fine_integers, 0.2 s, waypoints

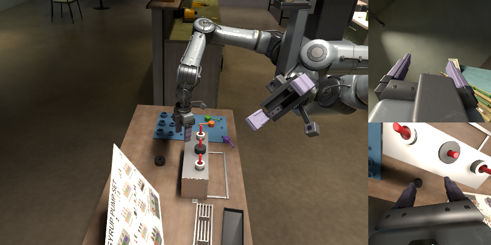R 483 -90 978, -1 0 -100, -34 94 0, 72. L 434 584 1490, 64 74 22, 55 -25 -80, 94. Base. Camera 671 1030 1748, -14 -84 -53, -99 15 3
48289,-9023,97825,5397,-30894,-23,7172,43365,58432,149004,-14392,712,-11149,9400,0,0,0

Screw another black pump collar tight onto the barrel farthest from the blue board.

51484,-10731,94225,6472,-30687,-20,7172,43373,58453,148993,-14393,715,-11145,9400,-1,-6,0
